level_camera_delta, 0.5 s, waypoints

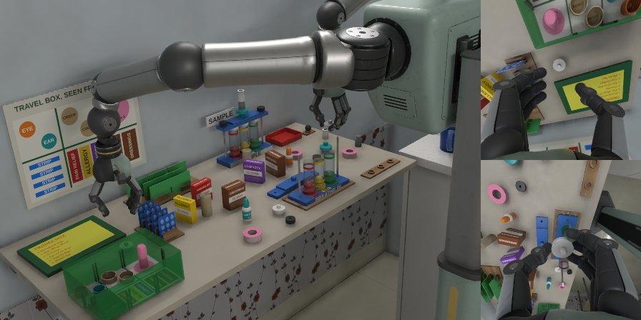R 219 664 1641, 2 100 -2, 81 -2 -59, 31, tips 0 -23 144, 23 17 145, 0 26 147, -23 17 145. L -352 725 1311, -1 100 0, -92 -1 -39, 47, tips 0 33 145, 23 -31 146, 0 -32 147, -23 -31 147. Base. Camera 1759, -3 42 91, 100 6 0

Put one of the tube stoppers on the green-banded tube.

R493527460500509499485t500507498i500500500m500488497r500500500 L499501500500500500499t500500500i500501500m500500500r500500500 B500500500
